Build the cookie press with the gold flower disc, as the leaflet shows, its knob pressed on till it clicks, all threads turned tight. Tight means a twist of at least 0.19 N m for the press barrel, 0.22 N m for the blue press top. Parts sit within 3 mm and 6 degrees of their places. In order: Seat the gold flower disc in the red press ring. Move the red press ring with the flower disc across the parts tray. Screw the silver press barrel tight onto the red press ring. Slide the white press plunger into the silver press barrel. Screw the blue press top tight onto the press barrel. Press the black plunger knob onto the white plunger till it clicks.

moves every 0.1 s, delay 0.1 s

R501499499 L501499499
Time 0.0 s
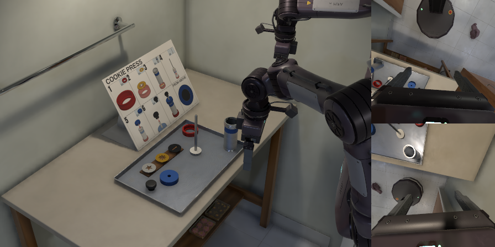C535 R584696600500600500531500595110e649622560 L544694483500600500470500405110e574608407

B503499501
B511495504
B521489508
B531484511
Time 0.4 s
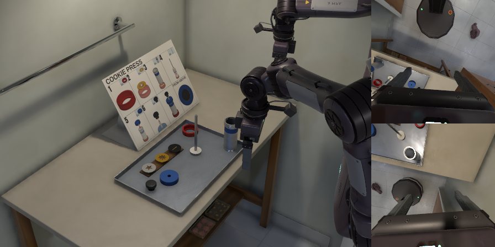C535 R579696602500600500530500596110e643622564 L541693485500600500471500404110e571608411

L497502502 B539481514
B546478516
B549476517
R501498497 B550475518
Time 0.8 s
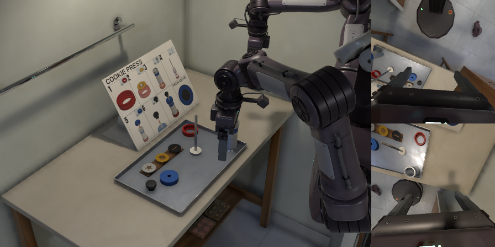C535 R556697615500600500525500597110e622622579 L523694496500600500475500403110e557608422

B549476518
B546478517
B540481514
B533484511
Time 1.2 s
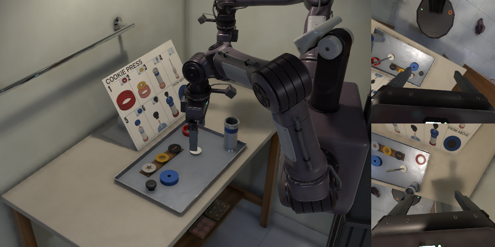C535 R531697627500600500520500598110e600622594 L504694506500600499480500402110e543608433

B524488509
B513493505
hold
hold
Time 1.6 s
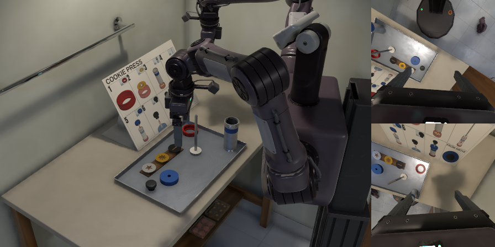C535 R522696630500600500518500598110e593622598 L498694509500600499482500402110e538608437

hold
hold
hold
hold
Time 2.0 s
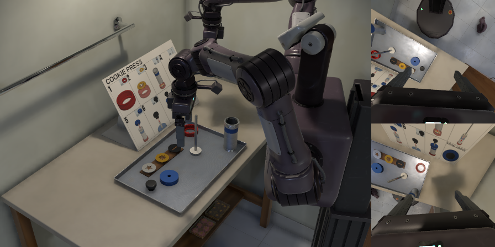C535 R523696630500600500519500598110e592622598 L499694509500600500482500402110e538608437

hold
hold
hold
hold
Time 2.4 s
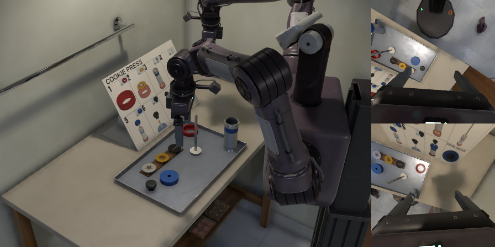C535 R523696630500600500518500598110e593622598 L499694509500600500482500402110e538608437

R500499499 L500499499
R500496499e497497501 L500497499e499497502
R501491499e498492501 L501492499e499492502
R502487498e498488501 L502487499e499488502
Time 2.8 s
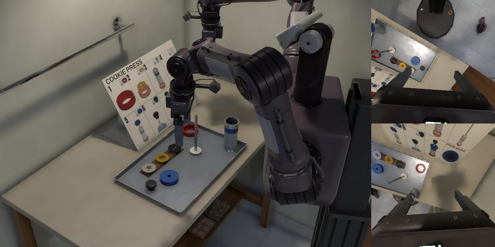C535 R523695630500600500519500598110e592620598 L498692509500600500482500402110e538606437

R502483498e498484501 L502483498e498484502
R501479499e497480500 L501480498e499481502
R500476499e496478499 L500477499e500479502
R501474499e496478498 L501474499e501479503
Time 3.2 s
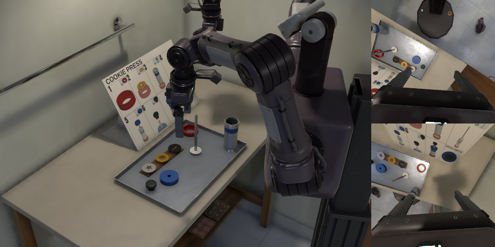C535 R523686630500600500518500598110e592612598 L498683509500600500482500402110e538598437

R501475499e497479499 L501475499e501479502
R501478498e497480500 L501478498e500480502
R501479498e497480500 L501480498e499481502
R501480499e498481501 L501481499e498481502
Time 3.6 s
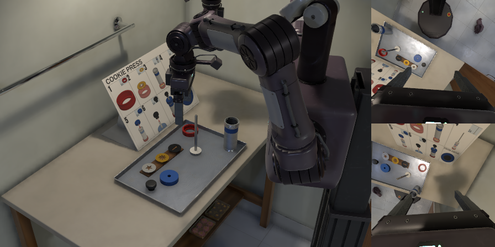C535 R523676630500600500518500598110e592602597 L498673509500600500482500402110e539589437

R501480499e498480501 L501480499e498480502
R501480499e498480501 L501481499e498480502
R501479498e498480501 L501480498e499480502
R501479498e498480501 L501480498e499480502
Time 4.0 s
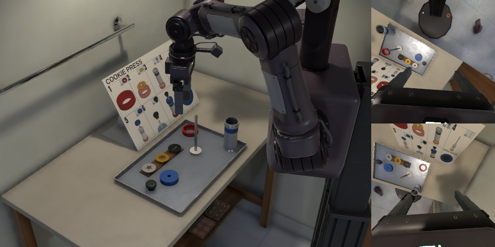C535 R523667630500600500518500598110e592593598 L498665509500600500482500402110e539580437

R501478498e497479500 L501478499e499480502
R501479499e497480501 L501479499e499480502
R501479499e497480501 L501479498e499480502
R502479499e498480501 L501480498e499480502
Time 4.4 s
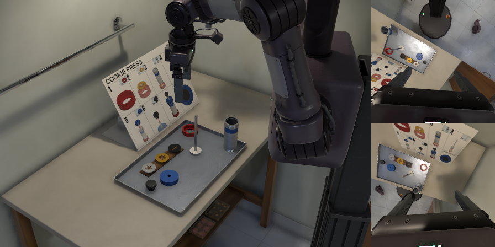C535 R523658630500600500518500598110e592584598 L498655509500600500482500402110e539571437

R502478498e498479500 L501479499e499480502
R501480498e498480501 L502480499e498480503
R501480498e497480501 L502480498e498480502
R501479499e497480501 L501480498e498480502
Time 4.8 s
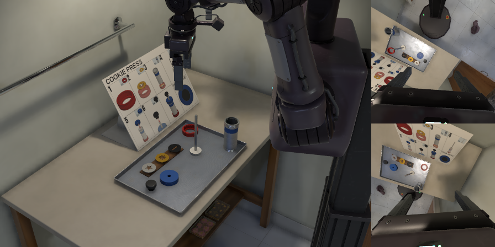C535 R523649630500600500518500598110e592575598 L499647509500600500482500402110e539562437

R501478499e497479500 L500478499e499480503
R501479498e497480501 L501479499e499480503
R501478498e497480500 L501479498e499480502
R501479499e497480501 L501480498e499480502
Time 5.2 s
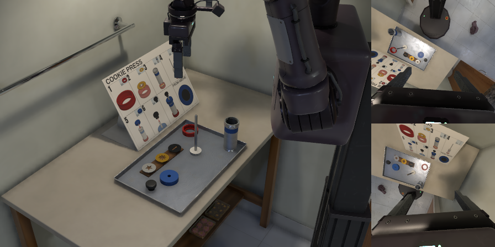C535 R523640630500600500518500598110e592566598 L498637509500600500482500402110e539553437

R502479499e497480501 L501479498e499480502
R502479498e498480501 L502479498e499480503
R501481498e498481501 L502481499e498480503
R501485498e498482503 L501486499e495481503
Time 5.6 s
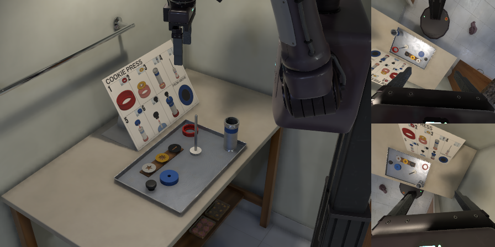C535 R523631630500600500518500598110e593558598 L498629509500600500482500402110e539544437

R501490499e498487503 L501490499e496487503
R501494499e497494502 Le498494502
L501498498
hold
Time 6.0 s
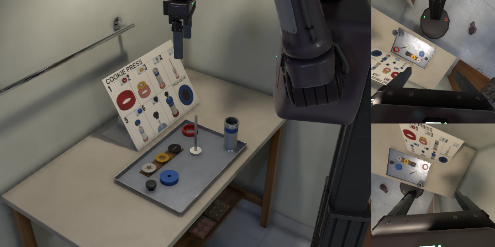C535 R523629630500600500518500598110e593554599 L498626509500600499482500402110e538541437

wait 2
R502499499
R503502502499498501500
R507507507498496502500
R511514512497493504500e510515515
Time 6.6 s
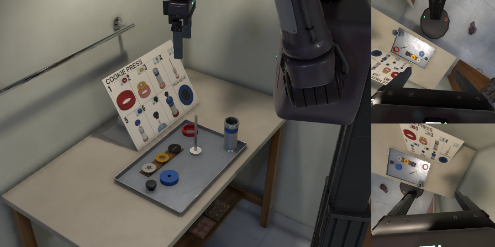C535 R524630631499600499516501599110e594555600 L498626509500600500482500402110e538541437

R514522515496490505500e514524521
R515531516495487506500e515530523
R513540513494484506500e514535525
R510546507494480507500e511541526
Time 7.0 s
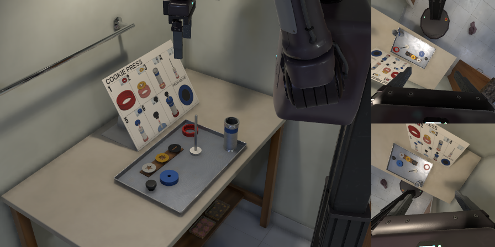C535 R529642638492599491499509600110e602568609 L499626509500600500482500402110e538541437

R505552500494477507500e508545525
R499554492494476507500e502548523
R494553485495475507500e497548520
R490550479496474507500e492544516
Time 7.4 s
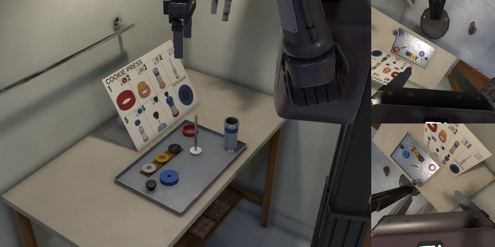C535 R530665638487596477464517592110e604589619 L498626509500600500482500402110e538541437

R487544476497475507500e487540513
R487536476498477506500e486534510
R488527478499481505500e487526507
R492519482500487504500e490520504
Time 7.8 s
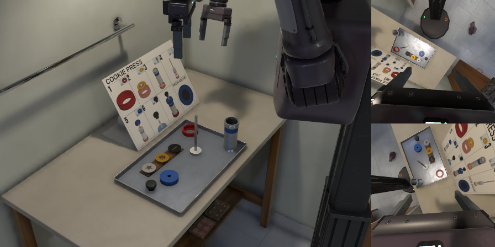C535 R524684628488594468432516571110e599603623 L498626509500600500482500402110e538541437

R495509489500492503500e493512502
R499502495
hold
hold
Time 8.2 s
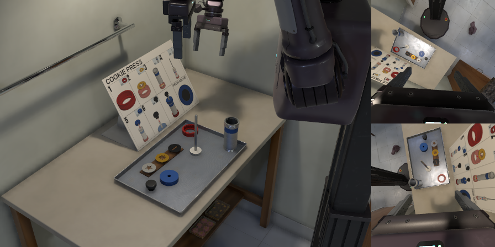C535 R522688625488594466424513564110e598605624 L498626509500600500482500402110e538541437

hold
hold
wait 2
R502498497
hold
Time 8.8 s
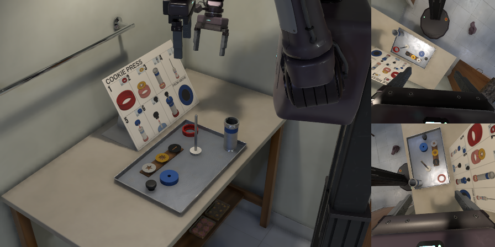C535 R522688625488594467424513564110e598605624 L498626509500600500482500402110e538541437

hold
hold
hold
R498504494501492500460 L503506499501496497474
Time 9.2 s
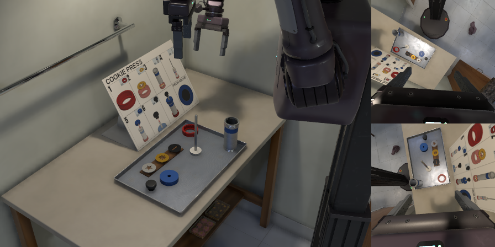C535 R522688624488594467424513564110e599605624 L498626509500600500482500402110e538541437

R496510489502485500460 L505512499501492493500
R495510489502486500460 L503513499501492493500
R496508492501490500500 L502509499501494495500
R498506493501492500500 L504507499500495496500
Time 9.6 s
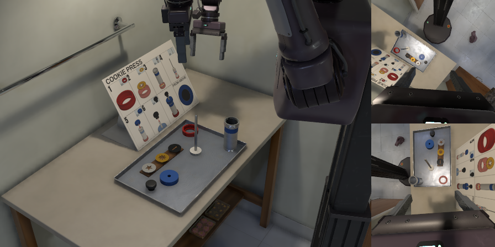C535 R519692621495594467413512549100e593611625 L499631509509600501493502400084e531543436

R499505492501492500464 L505506499500495497500
R499506492501492500500e489509501 L505506499501495497500
R498506493501492500500e488506501 L504507498501495496500
R496506493501491500500e487505501 L502508499501495496500
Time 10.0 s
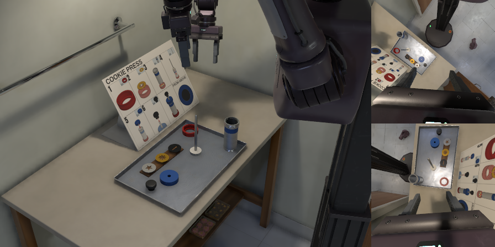C535 R518695618499595468408512538064e589614625 L501634509515599503500503400084e527545435

R496506493501491500500e487503501 L501507499501495496500
R497505493502492500500e489501501 L502506499501495496500
R497507492502490500500e487502500 L504508499501494496500
R492517484503476501500e472507499 L509523500501486490500
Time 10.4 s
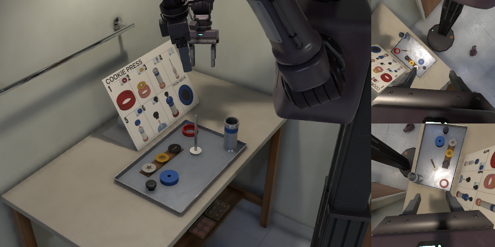C535 R516698615504595470404511524064e584615625 L501638510520598505509503400084e523548434

R486528476504460502500e457510496 L511539502503477482500
R480533471505452502500e450508492 L509547503505471480500
R478534471505451503500e451508489 L506547503506468483500
R479533471504451505500e455512486 L507546504507466487500
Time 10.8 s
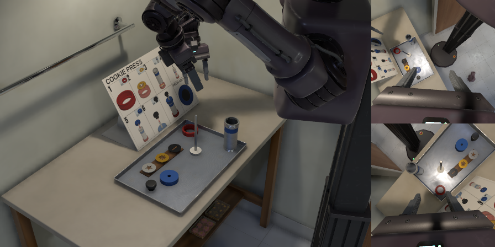C535 R507712605517597483409509459064e565619623 L505657512540589523549501413084e505567424

R482534470503451506500e460513484 L510545505508465491500
R482535470502451506500 L510547506509465493500
R480535471501451506500 L508550506509465494500
R477535470500451506500 L504552505509464496500
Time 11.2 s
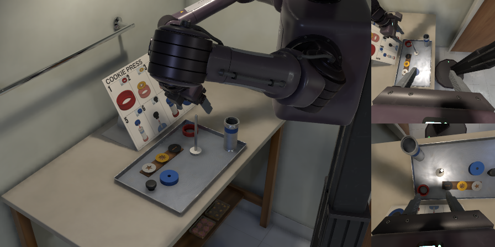C535 R498728592515599499461505408064e549625615 L508678514531579553587500450084e498589409

R476534470499451506500 L501552505509464498500e496547483
R476533470497451506500 L501552504509464499500
R478534470496451505500 L502552503509464499500
R479534469496453505500 L501553502508464501500
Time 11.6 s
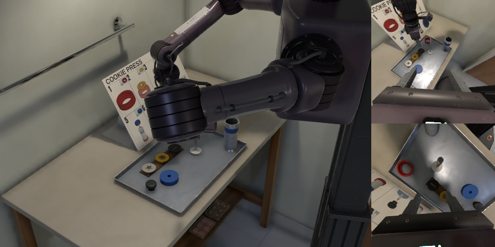C535 R487744579506600504534501406064e536631605 L509702517499570571600499502084e497613404

R479532469496457504500 L500552500507464503500e506571510
R484524476497467503500 L501551499507464504500e510576521
R489515484498477502500 L500551498507464504500e517579533
R495507493499488501500 L501551497505465505500
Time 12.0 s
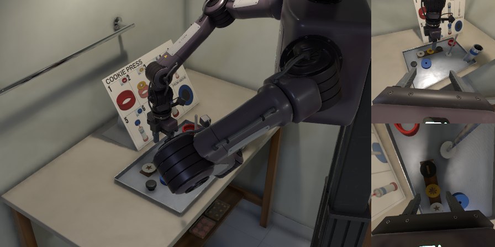C535 R479755569501600501576500435064e529636595 L508725517458562566584499554084e502645412

R500502498499496501500 L502551497504465506500
L504549498504466507500e555572549
L504545499504468507500e570563541
L504536498502474505500e567544531
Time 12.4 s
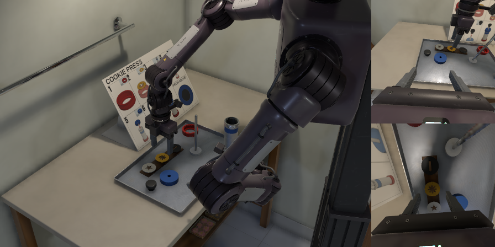C535 R479756569500600500578500438064e528636595 L509747515426554540547499588084e526676431

L502525497501482504500e550525523
L500513498501490503500e528512515
L499504499
L499499500500499500500
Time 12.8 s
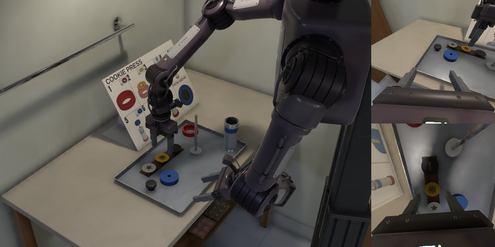C535 R479756569500600500578500438064e528636595 L510754514418551527531500595084e540683437

hold
R501499499
R501503500
R501509500
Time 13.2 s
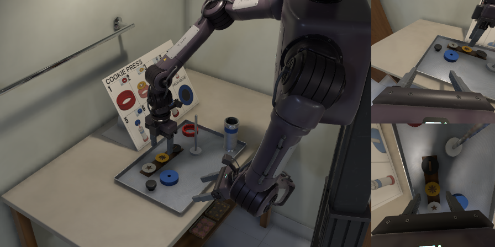C535 R479756569500600500578500438064e528637594 L510754515418552526530500595084e540683437

R501515500
R500519500
R500519499
R500515499
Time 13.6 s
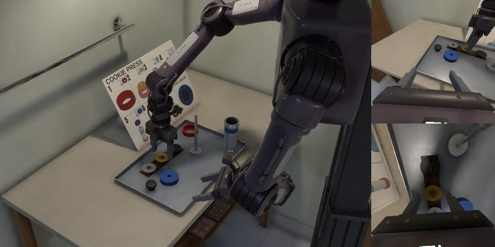C535 R479764569500600500578500438064e528642590 L510754515418552526530500595084e540683437

R501508499
hold
hold
R501499500500500500483 L501500499
hold
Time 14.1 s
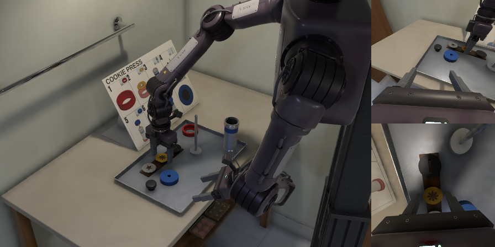C535 R479767569500600500578500438064e527643588 L510754515418552526530500595084e540683437

hold
hold
hold
R501499499500500500496
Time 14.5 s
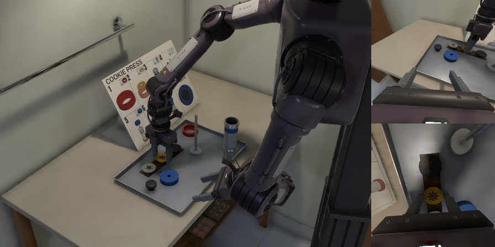C535 R479767569500600500578500438050e527643588 L510754515418552526530500595084e540683437

hold
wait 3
R502492501
R504486504500501500500
R511487517500506500500
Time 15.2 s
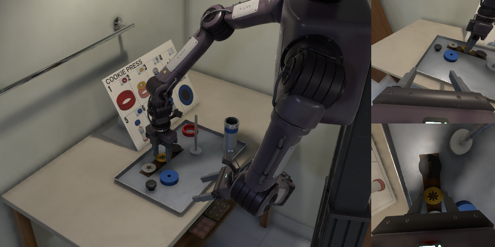C535 R479765569500600500578500438049e528641591 L510754515418552526530500595084e540683437

R519491531500512500500
R525494542500515500500
R529497548500517500500e526491530
R531499550500518500500e526492527
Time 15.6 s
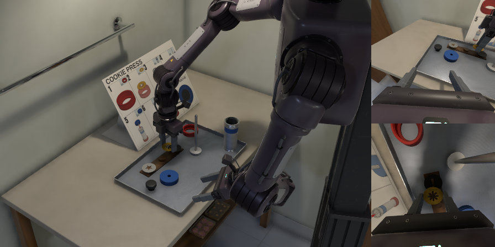C535 R488761584500600500565500424049e538637604 L510754515418552526530500595084e540683437

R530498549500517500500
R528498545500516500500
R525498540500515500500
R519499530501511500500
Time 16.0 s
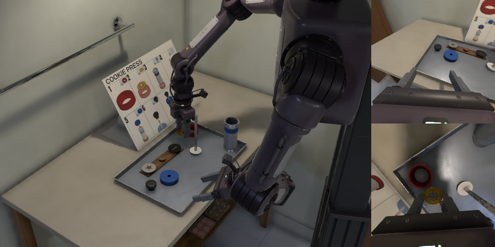C535 R500761605500600499544499410049e550634614 L510754515418552526530500595084e540683437

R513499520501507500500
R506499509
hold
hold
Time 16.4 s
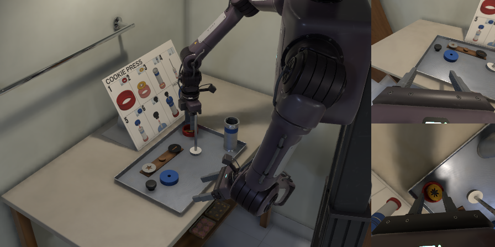C535 R505761613500600500535500406046e553634615 L510754515418552526530500595084e540683437

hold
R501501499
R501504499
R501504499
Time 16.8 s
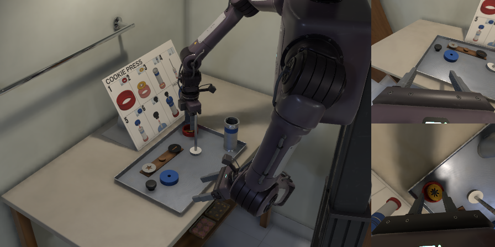C535 R505762613500600500536500407046e553635615 L510754515418552526530500595084e540683437

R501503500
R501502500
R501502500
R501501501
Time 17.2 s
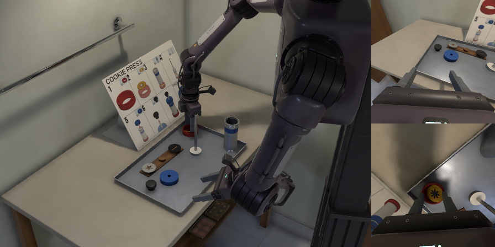C535 R505764613500600500536500407046e552636614 L510754515418552526530500595084e540683437

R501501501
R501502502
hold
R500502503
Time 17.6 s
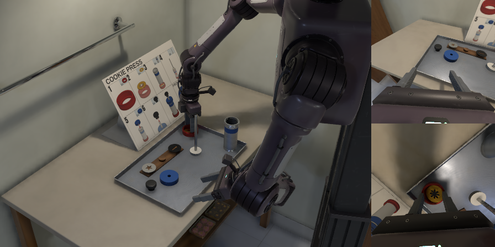C535 R505764613500600499536499407046e552636614 L510754514418551526530500595084e540683437

hold
R501501502
hold
hold
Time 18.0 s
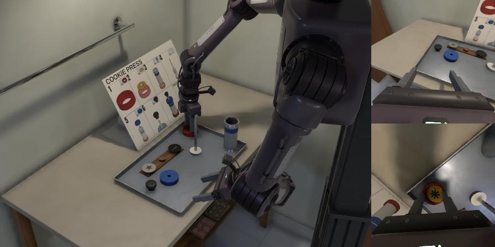C535 R505764613500600499536499407046e552636614 L510754514418552526530500595084e540683437

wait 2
R501501500
R501501499
hold
R501501498
hold
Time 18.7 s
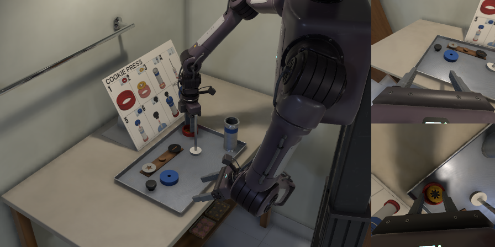C535 R505764614500600499536500407046e552636614 L510754515418552526530500595084e540683437

R502501497
hold
hold
hold
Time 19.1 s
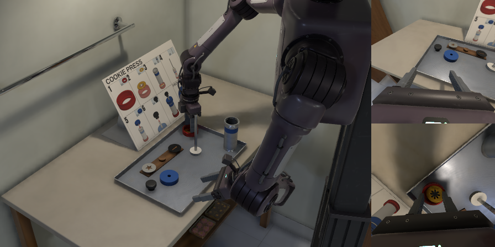C535 R505764613500600500536500407045e552636614 L510754515418552526530500595084e540683437

R501499498
R501497498500500500533
R501496499
hold
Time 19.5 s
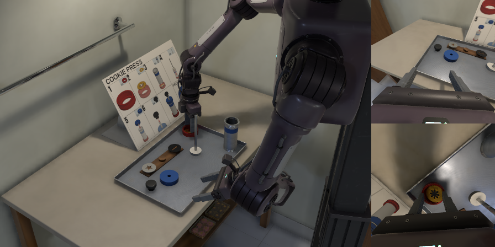C535 R505764613500600499536500407046e553636614 L510754515418552526530500595084e540683437

hold
hold
hold
R501500499
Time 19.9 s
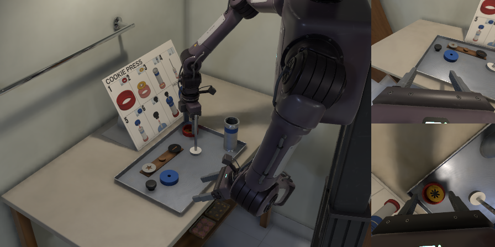C535 R505764613500600500536500407078e553635614 L510754515418552526530500595084e540683437

R501504499
R501509498
R501511499
R500510499
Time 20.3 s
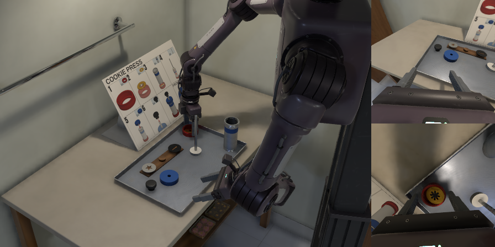C535 R505767613500600500536500407078e551638613 L510754515418552526530500595084e540683437

R501505499
hold
hold
R501499499501500500481
